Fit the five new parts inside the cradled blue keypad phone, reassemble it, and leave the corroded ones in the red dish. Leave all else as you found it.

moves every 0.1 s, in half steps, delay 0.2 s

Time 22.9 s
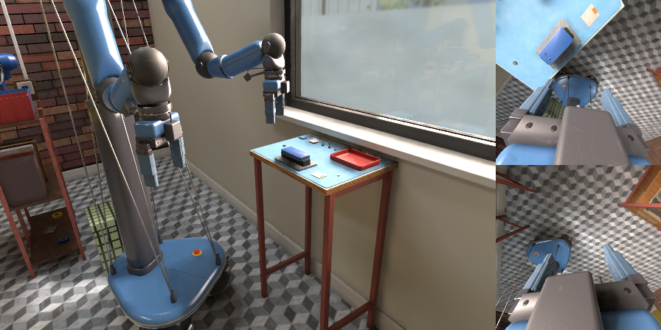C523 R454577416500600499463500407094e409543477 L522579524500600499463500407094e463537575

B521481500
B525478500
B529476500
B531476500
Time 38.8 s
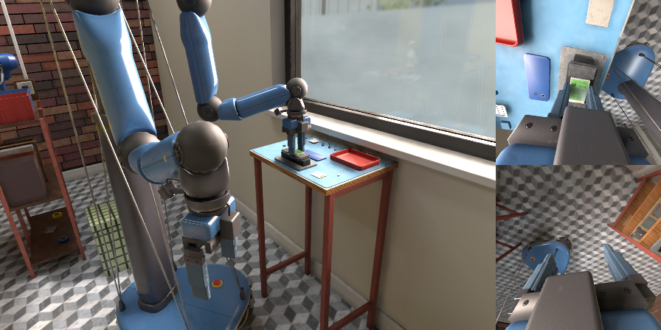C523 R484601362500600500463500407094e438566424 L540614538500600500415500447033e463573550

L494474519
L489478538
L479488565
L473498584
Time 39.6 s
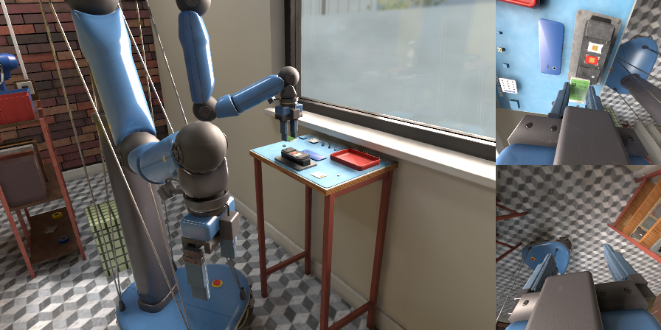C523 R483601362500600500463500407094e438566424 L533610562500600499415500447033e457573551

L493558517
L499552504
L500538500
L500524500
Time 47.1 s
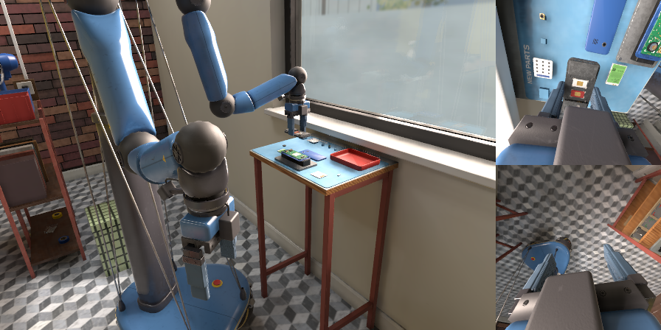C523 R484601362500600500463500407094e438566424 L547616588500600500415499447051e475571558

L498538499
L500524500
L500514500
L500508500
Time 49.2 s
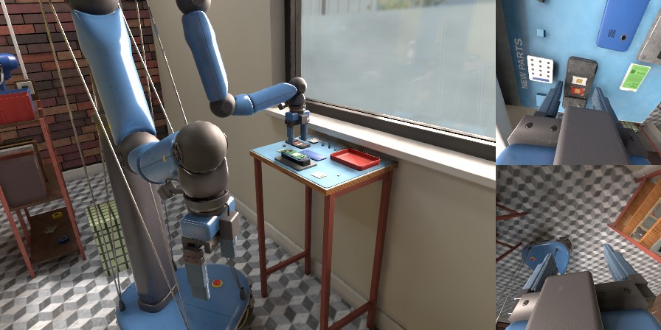C523 R484601362500600500463500407094e438566424 L547620588500600500415500447058e474571557

L483470437
L480486419
L477496408
L476500403
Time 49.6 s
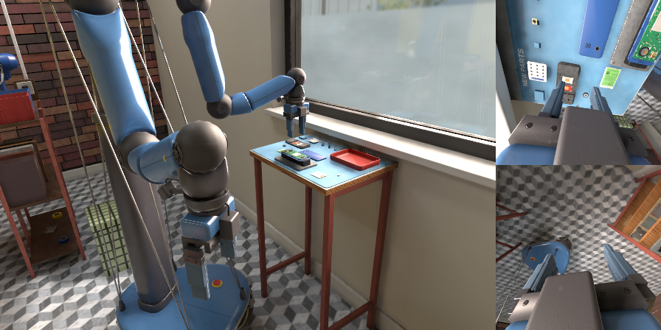C523 R484601362500600500463500407094e438566424 L544612575500600500415500447051e469572554

L476502405
L476506410
L480510419
L486510442
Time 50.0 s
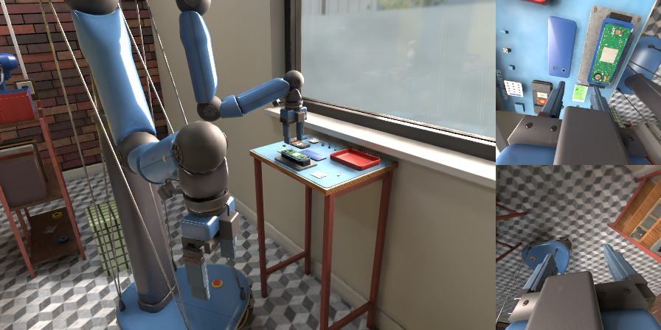C523 R484601362500600500463500407094e438566424 L539613554500600501415500447051e461573551

L492508464
L494504484
hold
L500500500
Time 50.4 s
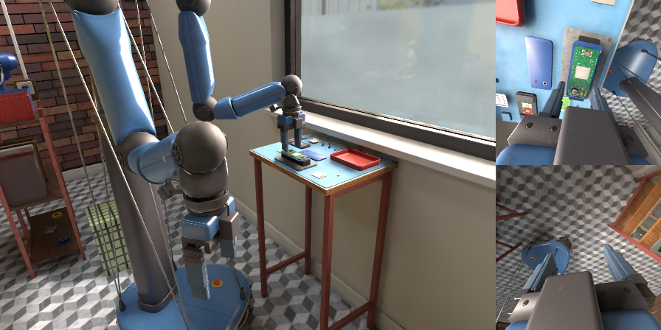C523 R484601362500600500463500407094e438566424 L536614545500600500415500447051e458573551

hold
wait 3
L500512500
L501522498500500500496
L501518498
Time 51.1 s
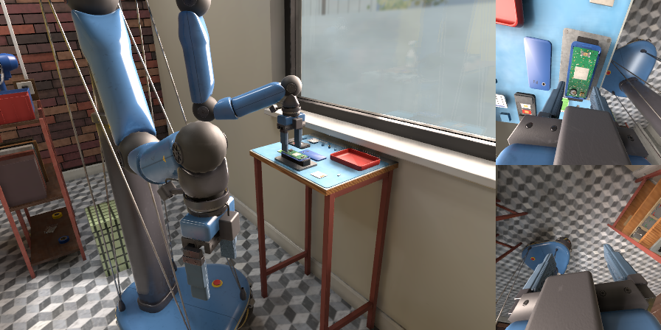C523 R484601362500600500463500407094e438566424 L536615545500600500415500447051e458573551

L500510500
hold
hold
L500500500500500500496
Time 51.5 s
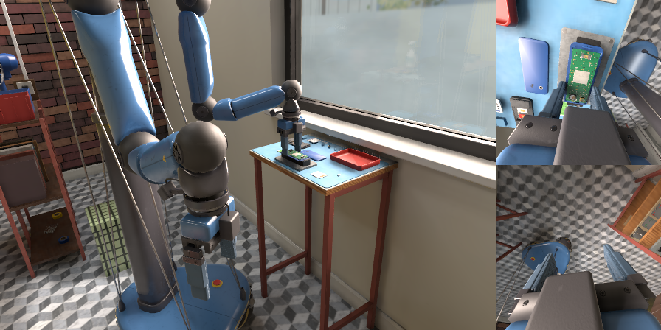C523 R484601362500600500463500407094e438566424 L536618544500600500415500447047e458573551

hold
L502498501500500500496
hold
L500500500500500500496
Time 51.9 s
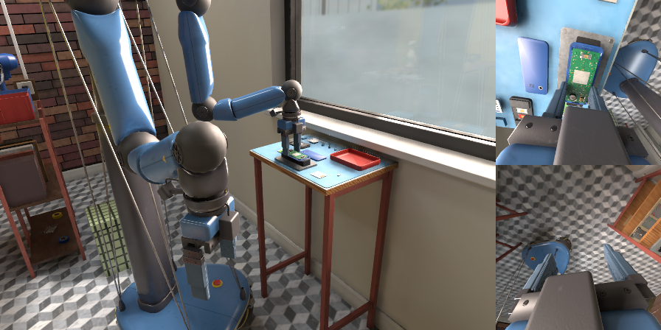C523 R484601362500600500463500407094e438566424 L536618544500600500415500447041e458573551

hold
L500500500500500500496
L500498500
L500488500
L501476504
L503472518
L507476533
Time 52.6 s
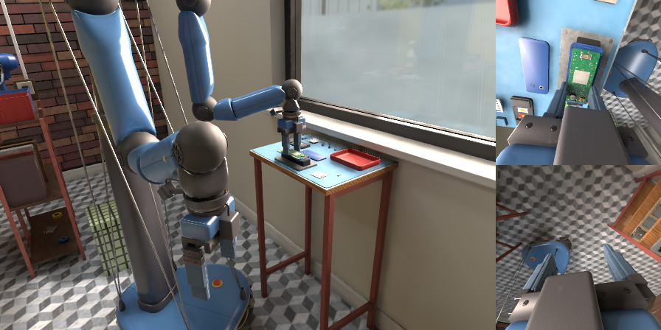C523 R484601362500600500463500407094e438566424 L537616545500600500415500447041e459573551

L513486556
L517496576
L521504585
L522508590
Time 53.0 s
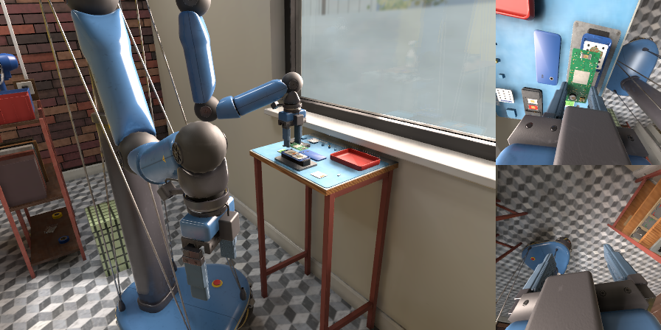C523 R483601362500600500463500407094e438566424 L539612554500600500415500447041e462573551

L521516592
L520522589
L519524583
L518524572
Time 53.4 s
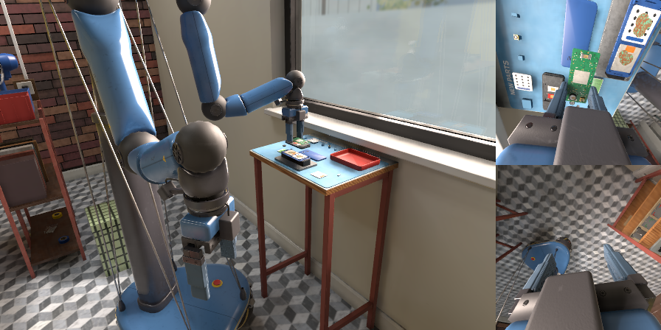C523 R484601362500600500463500407094e438566424 L544616577499600499415499447041e469572554

L512518551
L507510531
L504504514
hold
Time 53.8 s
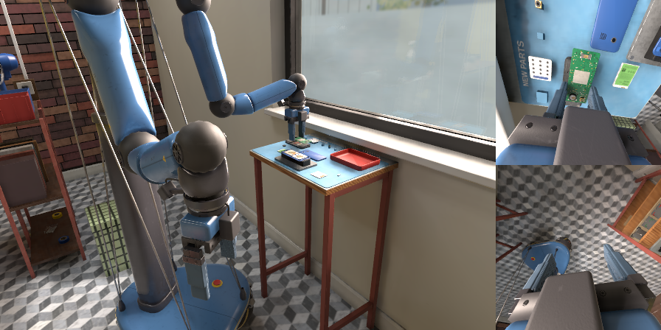C523 R484601362500600500463500407094e438566424 L547620589500600500415499447041e474571558

hold
hold
hold
L500506500
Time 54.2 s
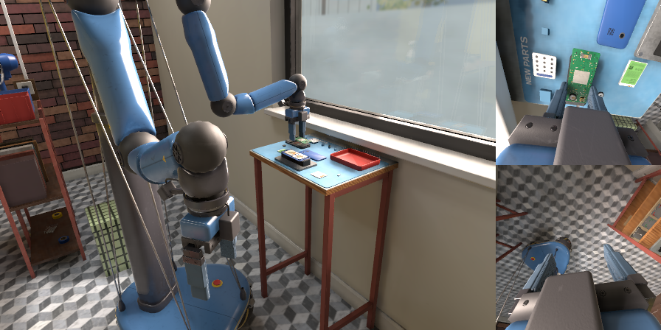C523 R484601362500600500463500407094e438566424 L547620589500600500415500447041e474571558

L500512500
L498512499
L498512499
L500510500
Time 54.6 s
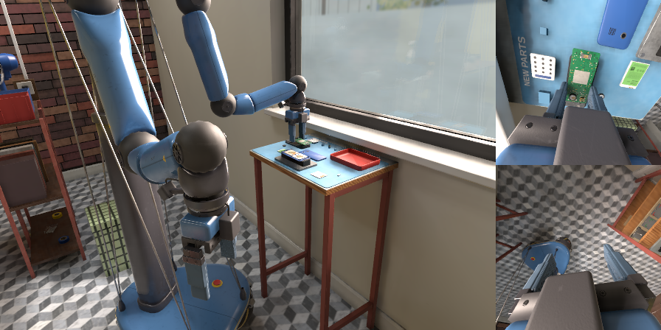C523 R484601362500600500463500407094e438566424 L547622589500600500415500447041e474571558

L500508500
hold
hold
L500500500
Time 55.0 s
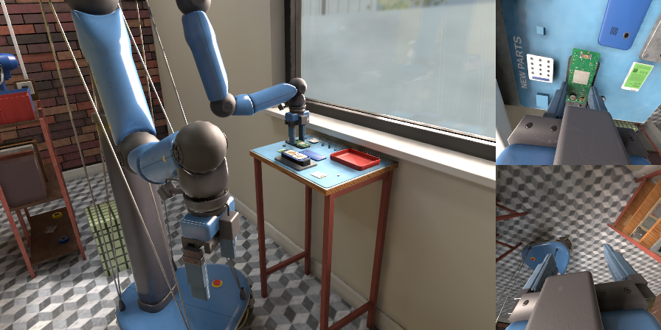C523 R484601362500600500463500407094e438566424 L547624589500600500415500447041e474571558

hold
L500500500500500500510
L500500500500500500508
hold
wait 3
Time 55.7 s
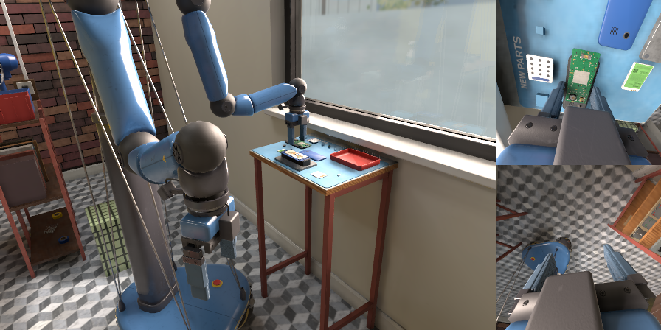C523 R484601362500600500463500407094e438566424 L547624589500600500415500447051e474571558

hold
hold
L500486500
L499472498500500500497
L497456489
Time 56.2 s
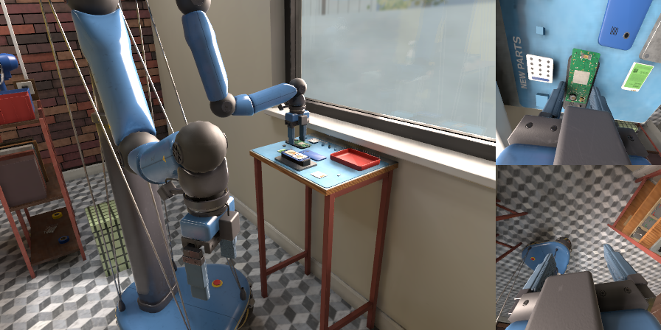C523 R484601362500600500463500407094e438566424 L547622589500600500415500447049e474571558

L493448475
L487460452
L483478430
L479492417
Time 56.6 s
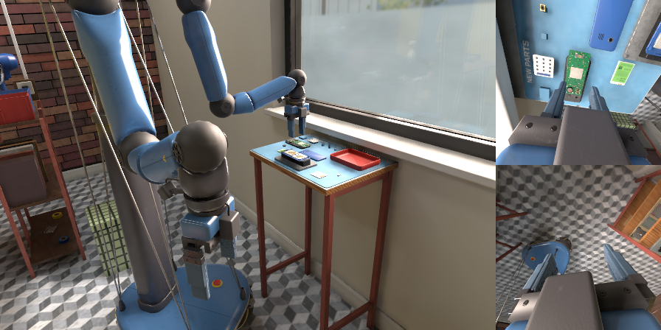C523 R484601362500600500463500407094e438566424 L545613581500600500415500447046e472572556

L476498410
L477502408
L476506410498500499500
L479510417
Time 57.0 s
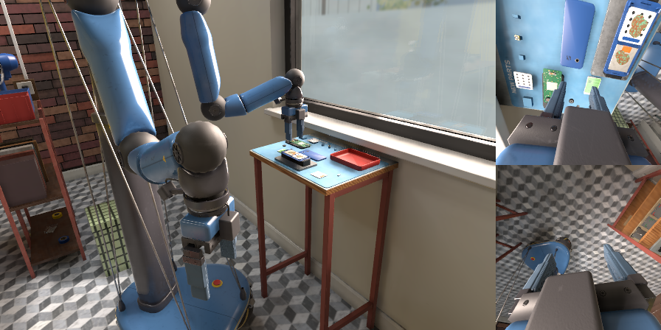C523 R484601362500600500463500407094e438566424 L540612561500600501415500447046e464573552

L481514423
L487514444
L491510468
L496504486
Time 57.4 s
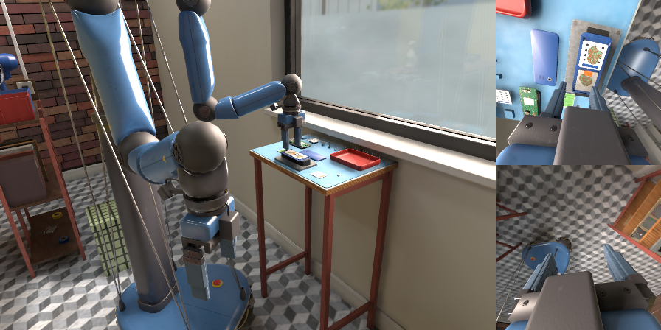C523 R483601362500600500463500407094e438566424 L536615547500600501415500447046e458573551

hold
L502500501
hold
hold
